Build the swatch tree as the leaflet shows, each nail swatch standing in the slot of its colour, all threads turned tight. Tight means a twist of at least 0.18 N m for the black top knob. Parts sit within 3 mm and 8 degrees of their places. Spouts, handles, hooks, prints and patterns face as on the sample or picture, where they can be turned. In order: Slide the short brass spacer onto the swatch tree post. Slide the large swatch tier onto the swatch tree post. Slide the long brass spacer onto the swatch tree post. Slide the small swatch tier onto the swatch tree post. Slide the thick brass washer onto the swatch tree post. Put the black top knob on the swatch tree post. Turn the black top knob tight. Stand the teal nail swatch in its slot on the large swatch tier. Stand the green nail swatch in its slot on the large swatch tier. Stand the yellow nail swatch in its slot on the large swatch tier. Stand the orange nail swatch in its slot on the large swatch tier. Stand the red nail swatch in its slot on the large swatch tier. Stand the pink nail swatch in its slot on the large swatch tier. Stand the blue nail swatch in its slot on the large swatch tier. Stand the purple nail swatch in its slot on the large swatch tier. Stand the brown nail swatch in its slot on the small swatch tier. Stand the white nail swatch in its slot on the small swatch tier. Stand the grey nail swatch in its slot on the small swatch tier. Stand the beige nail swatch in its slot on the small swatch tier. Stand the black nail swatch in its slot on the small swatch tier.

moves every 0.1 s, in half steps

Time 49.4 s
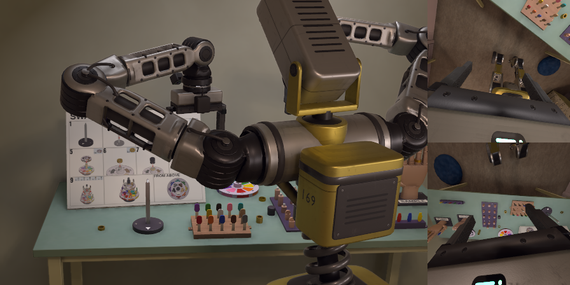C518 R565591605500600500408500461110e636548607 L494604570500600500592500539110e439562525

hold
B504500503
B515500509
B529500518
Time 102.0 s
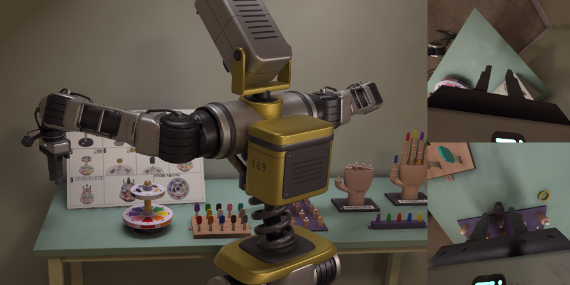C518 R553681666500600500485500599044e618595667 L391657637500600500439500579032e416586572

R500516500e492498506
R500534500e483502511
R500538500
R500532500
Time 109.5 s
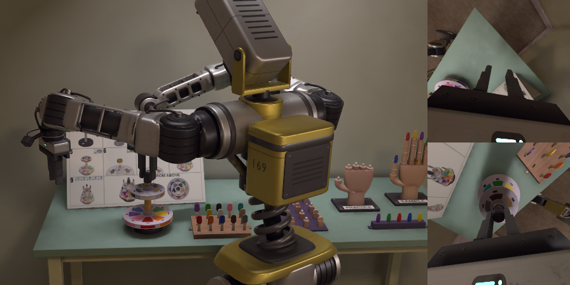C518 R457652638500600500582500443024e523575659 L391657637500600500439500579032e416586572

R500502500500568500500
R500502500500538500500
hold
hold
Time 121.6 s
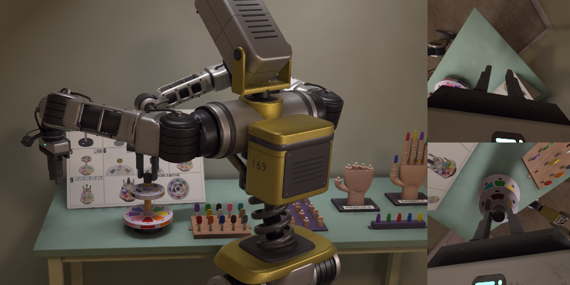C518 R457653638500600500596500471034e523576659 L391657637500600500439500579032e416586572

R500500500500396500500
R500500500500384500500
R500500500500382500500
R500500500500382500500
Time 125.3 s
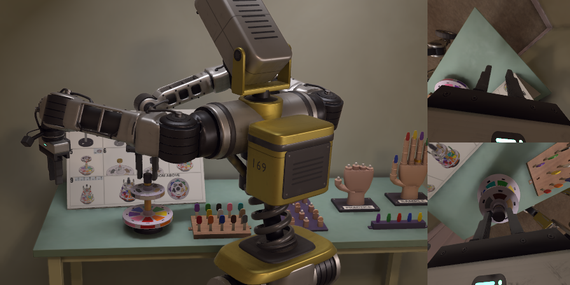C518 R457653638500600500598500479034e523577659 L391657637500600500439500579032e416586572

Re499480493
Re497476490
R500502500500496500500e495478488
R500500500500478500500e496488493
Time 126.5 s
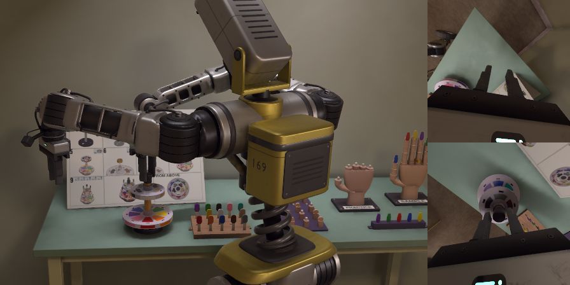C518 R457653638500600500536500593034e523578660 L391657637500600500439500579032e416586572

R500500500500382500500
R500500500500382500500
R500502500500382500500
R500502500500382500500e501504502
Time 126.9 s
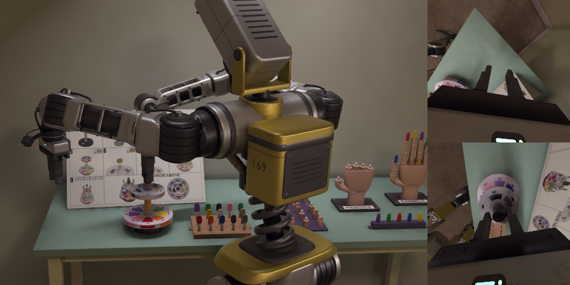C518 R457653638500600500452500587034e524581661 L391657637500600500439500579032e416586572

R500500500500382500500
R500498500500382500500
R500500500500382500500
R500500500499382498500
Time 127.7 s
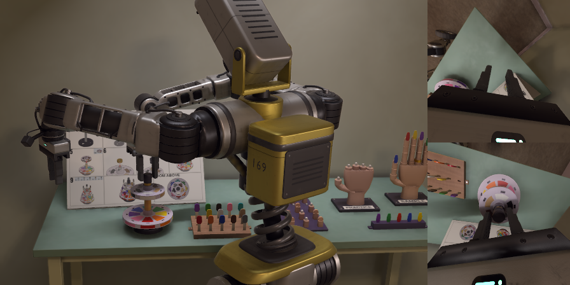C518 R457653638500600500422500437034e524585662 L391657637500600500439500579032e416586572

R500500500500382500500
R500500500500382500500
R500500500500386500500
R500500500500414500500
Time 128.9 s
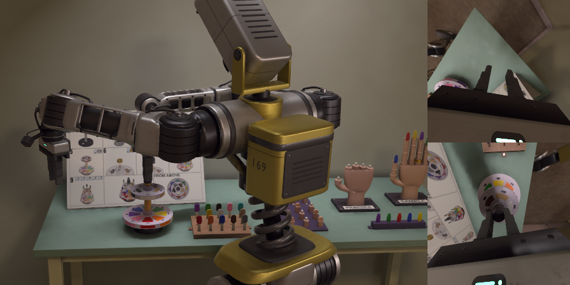C518 R457653638499600501529501404024e525595663 L391657637500600500439500579032e416586572

R500502500499552498500
R500502500499584498500
R500502500499608498500
R500502500497618500500
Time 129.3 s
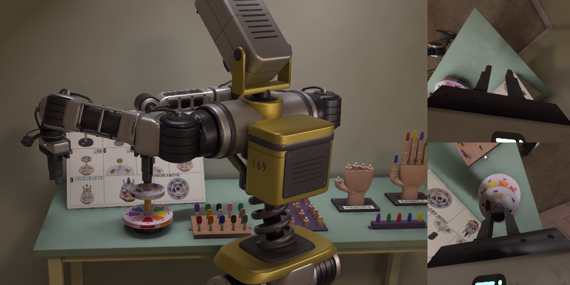C518 R457653638500600501473501404024e525595663 L391657637500600500439500579032e416586572

R500502500497620500500
R500502500497622500500
R500502500498622501500
R500502500498620501500e504514502
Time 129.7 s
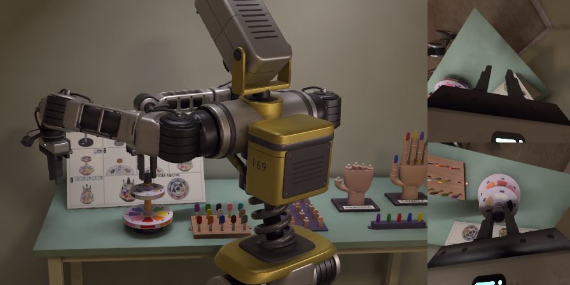C518 R457653638501600500409501460024e525596662 L391657637500600500439500579032e416586572

R499502498498622501500
R499502498498624501500
R500502500500624500500
R500502500500626500500
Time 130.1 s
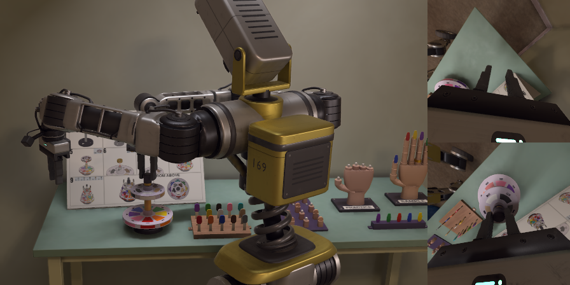C518 R457653638500600500410500543025e525598662 L391657637500600500439500579032e416586572

R500502503500628500500
R503502503500628500500
R505502503502628499500
R503502500502626499500
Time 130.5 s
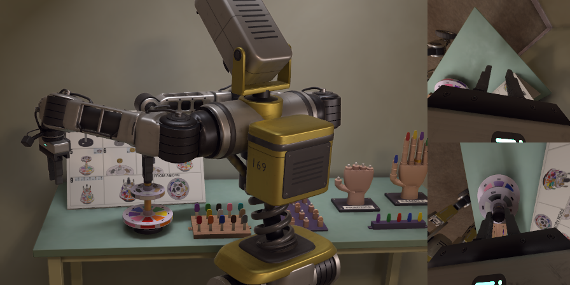C518 R457653638500600500477500597025e525599663 L391657637500600500439500579032e416586572

R499502498500626500500
R500502500499628498500
R503502500499626498500e499518496
R502502499498626501500
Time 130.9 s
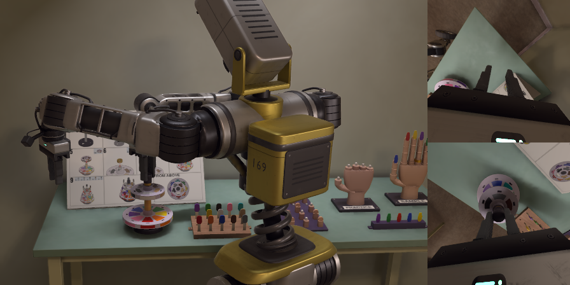C518 R457653638500600500560500580025e525601662 L391657637500600500439500579032e416586572

R498502501500628500500
R497502503500628500500
R498502501500626500500
R500502497500626500500
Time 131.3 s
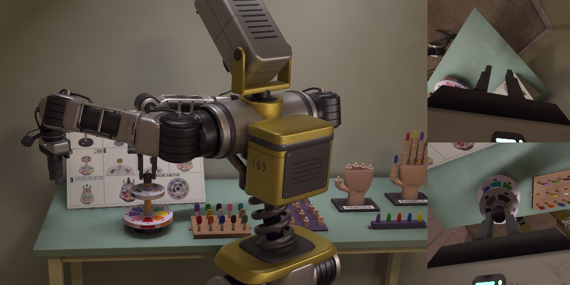C518 R457653638500600500600500503025e525603662 L391657637500600500439500579032e416586572

R501502494500620500500
R500502500500600500500
R500502503499574498500
R501502504499542498500
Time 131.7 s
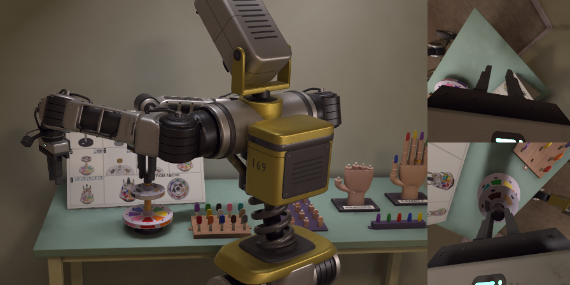C518 R457653637500600500579500439025e525605661 L390657637500600500439500579032e416586572

R503502503
hold
hold
R503502503500504500513
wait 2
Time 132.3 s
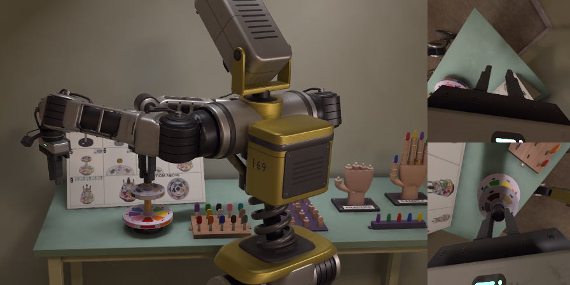C518 R457653637500600499576500434024e525606661 L391657637500600500439500579032e416586572

hold
hold
hold
R499494498
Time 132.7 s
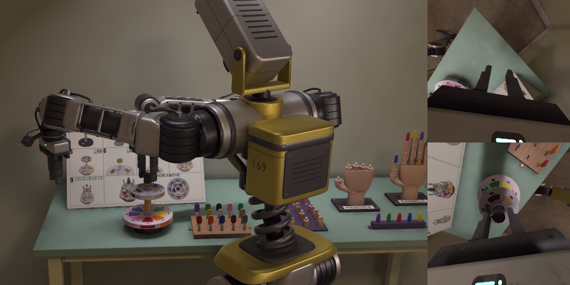C518 R457653638500600500575500433037e525606661 L391657637500600500439500579032e416586572

R499474498
R506456501500498500487
R524456504498492501500
R547470510498484501500
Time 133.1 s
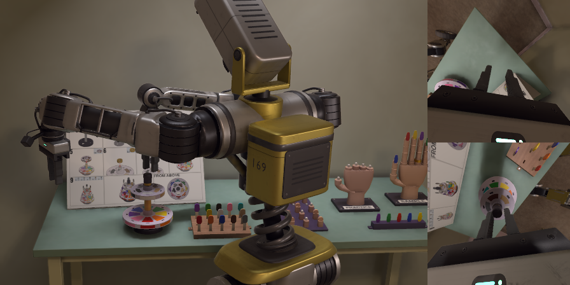C518 R461645638499600499577500436024e527603663 L391657637500600500439500579032e416586572

R572502516497474503500
R592528520495468504500
R602540520493464504500
R603540519491464502500
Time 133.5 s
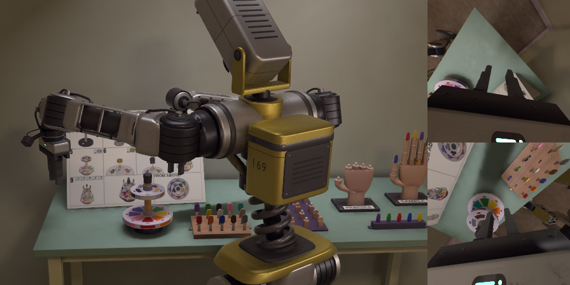C518 R480651642497600495590500457024e544607673 L391657637500600500439500579032e416586572

R603540519493464501500
R602540520493464501500
R605540520493464501500
R605542520493464501500
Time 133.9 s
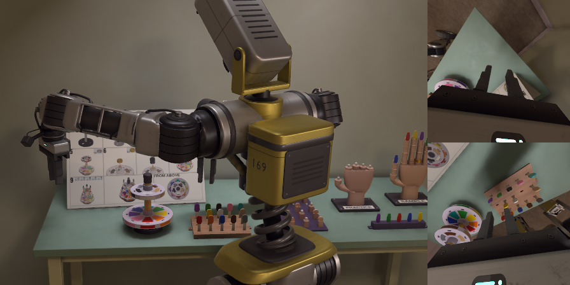C518 R503659647498599489598500482024e568612678 L391657637501600500439500579032e416586572

R605542520493464501500
R602542520492466499500
R589548517492470499500
R571554514494474499500
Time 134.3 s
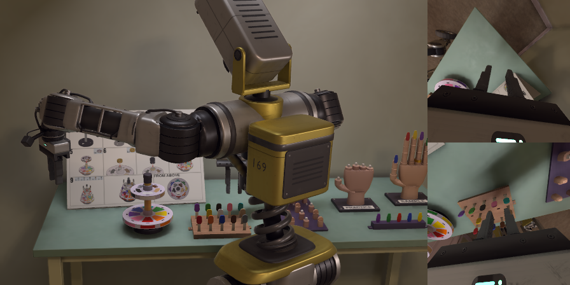C518 R523669650501599483600500506024e591613676 L391657637500600500439500579032e416586572

R543558508497484500500
R517556504
R501546502
R500534500
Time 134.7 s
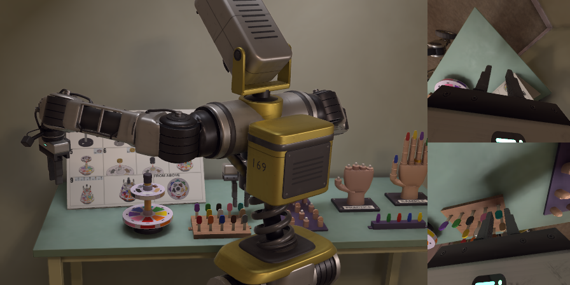C518 R527680651502598482599500511024e596615673 L391657637500600500439500579032e416586572

R500518500
hold
hold
R500500500500500500490
hold
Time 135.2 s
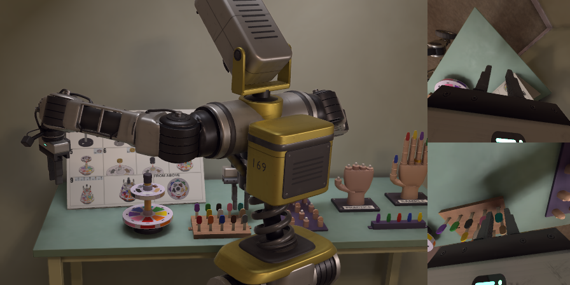C518 R527681651502598482599500510022e596616673 L391657637500600500439500579032e416586572

hold
hold
hold
R500490500
R500472500
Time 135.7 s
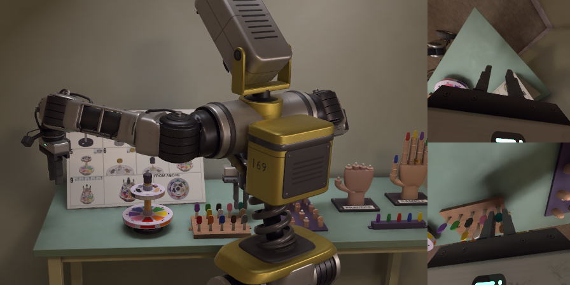C518 R527680651502598482599500510016e596616673 L391657637500600500439500579032e416586572

R496450501
R493432504
R477426513
R458430527
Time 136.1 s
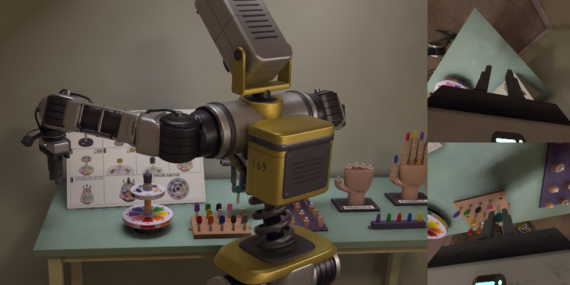C518 R523666653501598483599500510016e595612675 L391657637500600500439500579032e416586572

R434448539
R418470545
R408486542
R404492535
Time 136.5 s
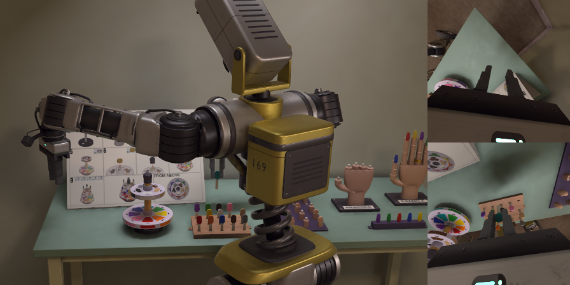C518 R506659662502598482599500510016e579611678 L391657637500600500439500579032e416586572

R401492525
R398492514
R396494503
R396494490
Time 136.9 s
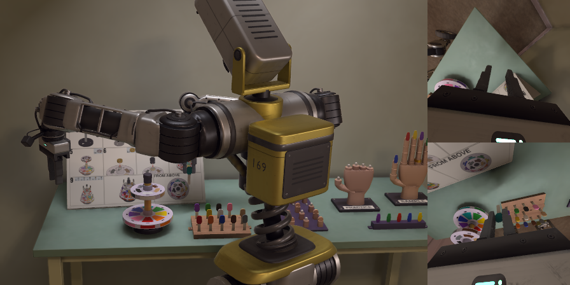C518 R484658664502598482599500511016e557610677 L391657637500600500439500579032e416586572

R398494477
R402492469
R407502463
R413514460
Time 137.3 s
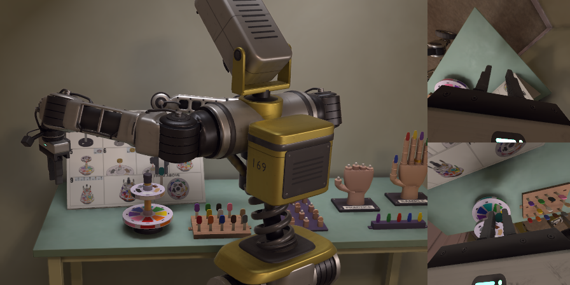C518 R463657657502598482599500511016e537607669 L391657637500600500439500579032e416586572

R435536468
R459556479
R482562491
R493546498
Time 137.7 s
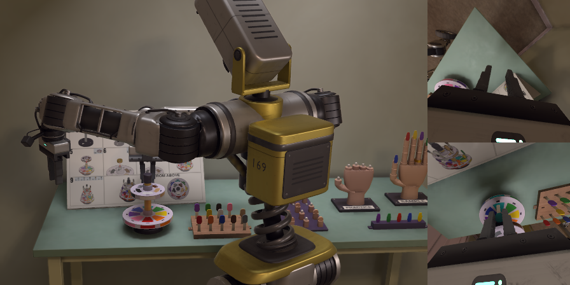C518 R456668654502598482599500510016e527610661 L391657637500600500439500579032e416586572

R500526500
R500510500
hold
hold
hold
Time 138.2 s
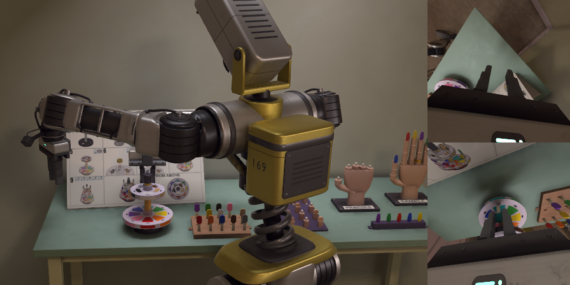C518 R456670653502598482599500511016e527612660 L391657637500600500439500579032e416586572

R500506500
R500512500500500497500
R500516500
R500514500
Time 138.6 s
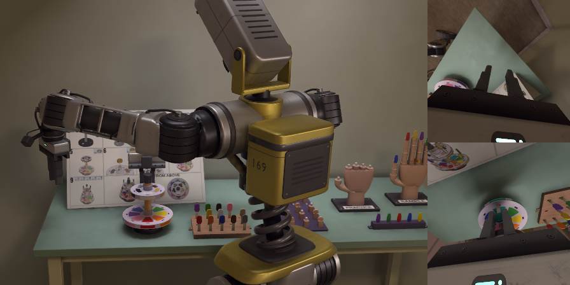C518 R455672653503598483599499511016e526612659 L391657637500600500439500579032e416586572

R501514502
R500512500
R500508500
hold
hold
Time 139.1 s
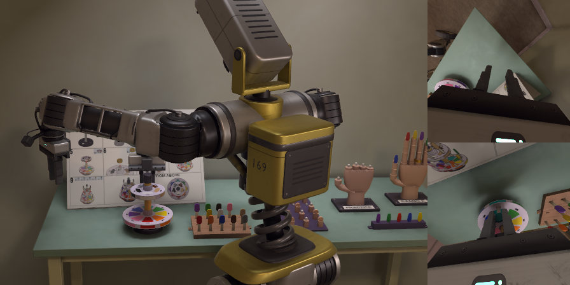C518 R455674654503598483599499511016e526613659 L391657637500600500439500579032e416586572

R500504500500500500508
hold
hold
hold
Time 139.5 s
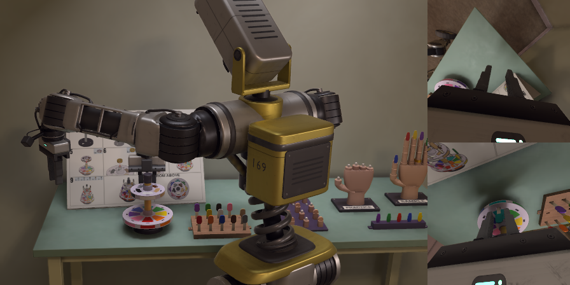C518 R455675653503598483599499511024e526613659 L391657637500600500439500579032e416586572

R500488500
R500468500
R507450505
R517442512
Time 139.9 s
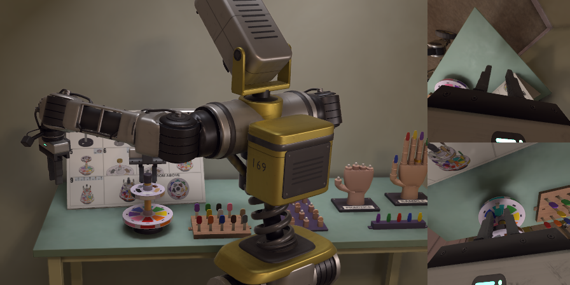C518 R457667654503598483599499511024e527611660 L391657637500600500439500579032e416586572

R536456522
R560484536
R581504539
R595512531
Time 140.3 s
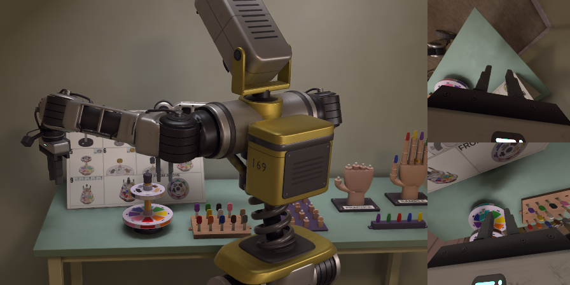C518 R470664661503598483599499510024e539610669 L391657637500600500439500579032e416586572

R603514511
R603514490500500500500
R597514467
R587514449
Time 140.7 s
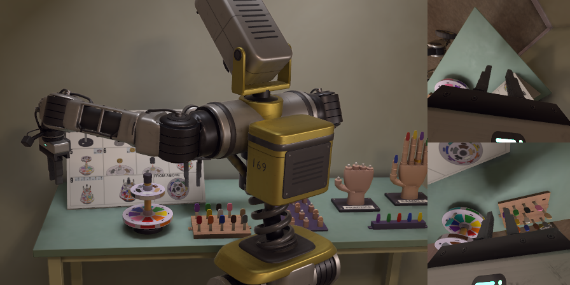C518 R492667658502599483599500510024e560613676 L391657637500600500439500579032e416586572

R571522444
R553532451
R532542466498500501500
R513550484
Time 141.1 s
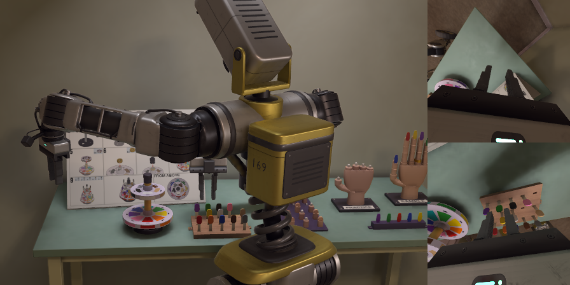C518 R502674649501599483599501510024e571617676 L391657637500600500439500579032e416586572

R503548495
R500540500
R500526500
R500512500
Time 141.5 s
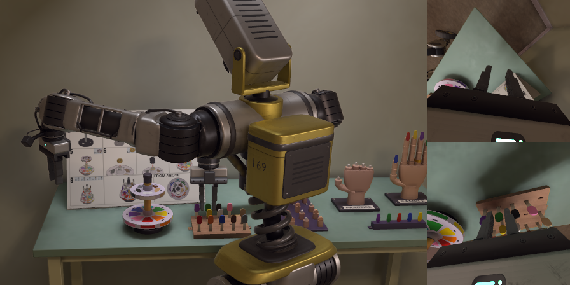C518 R502681648501598483599500510024e571621675 L391657637500600500439500579032e416586572

hold
hold
R500500500500500500490
hold
hold
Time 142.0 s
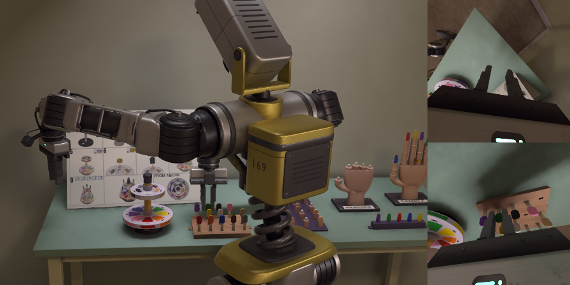C518 R502682649501598483599500510015e571621675 L391657637500600500439500579032e416586572

hold
R500496500
R500480500
R498460501
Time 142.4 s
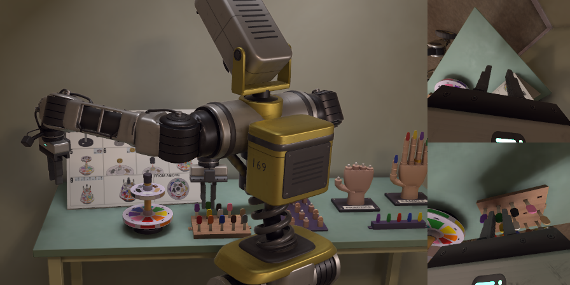C518 R502679649501598483599500510016e571620675 L391657637500600500439500579032e416586572

R494438499500502500500
R487420500500508500500
R467414501500520500500
R444420502500534500500
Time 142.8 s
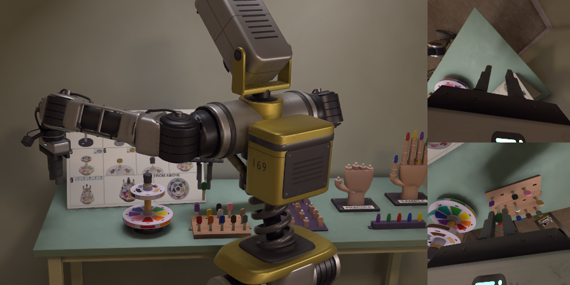C518 R497662649499598483600501500016e568615677 L391657637500600500439500579032e416586572

R422448502499550498500
R407480504499562498500
R402506503500566500500
R404524504501562502500
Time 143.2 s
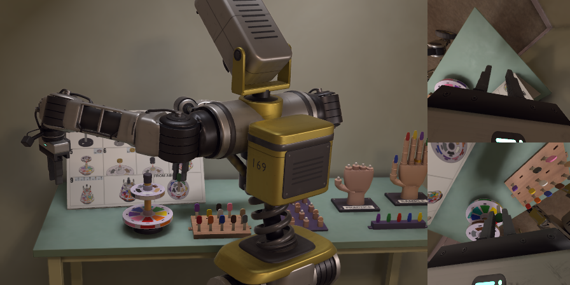C518 R477658649493598484590500457016e553613675 L391657637500600500439500579032e416586572

R423542504500550500500
R446552503500538500500
R471550503501520502500
R490538500501506502500
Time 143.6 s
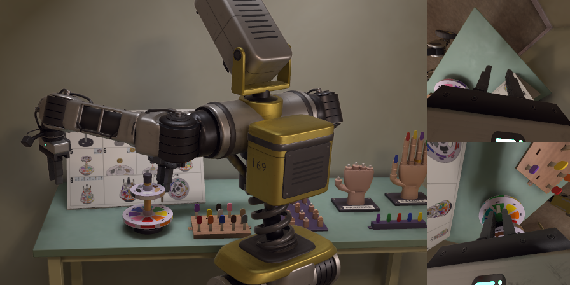C518 R467668650489598486578500437016e544617670 L391657637500600500439500579032e416586572

R498522501
hold
hold
hold
R500506500
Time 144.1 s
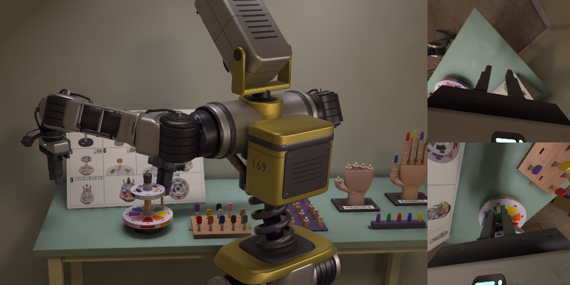C518 R467670650489598486578500437016e544618669 L391657637500600500439500579032e416586572

R500512500499500498500
R500516500
R500516500
R500514500
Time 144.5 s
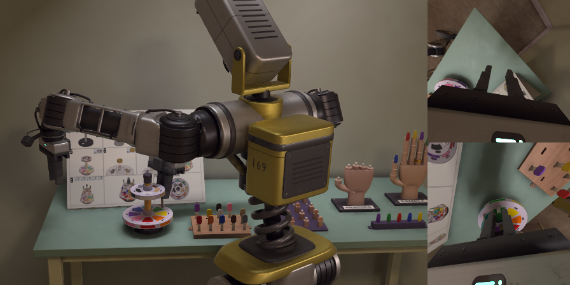C518 R467673650490598486578499437016e544619669 L391657637500600500439500579032e416586572

R500512500
hold
hold
hold
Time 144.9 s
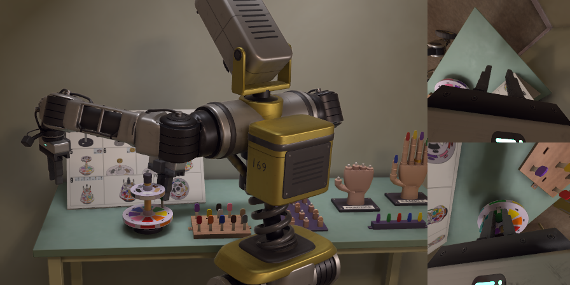C518 R467674650490598486578499437016e544620668 L391657637500600500439500579032e416586572

hold
hold
hold
R500504500500500500508
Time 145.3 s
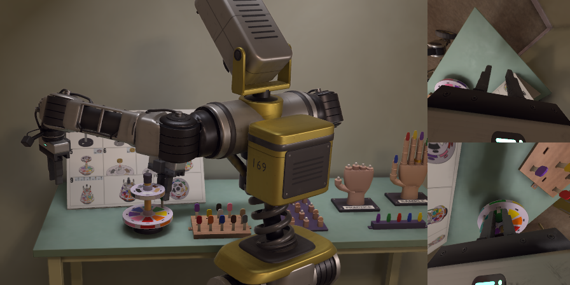C518 R467674650490598486578499437016e544620668 L391657637500600500439500579032e416586572

hold
hold
hold
R500494500 L503494500
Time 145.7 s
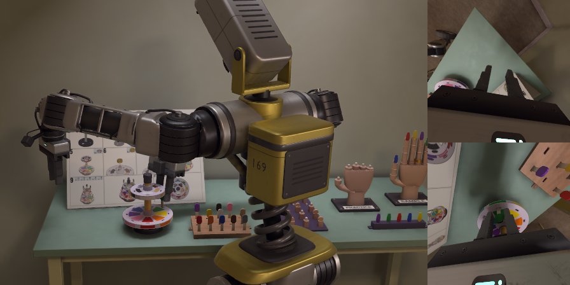C518 R467675650490598486578499437024e544620668 L391657637500600500439500579032e416586572

R500476500 L506476501500504500500
R504456505500502500500 L517456499498510501492
R514436514502504499500 L546446499500524503500
R528430531502508499500 L575446500498540504500
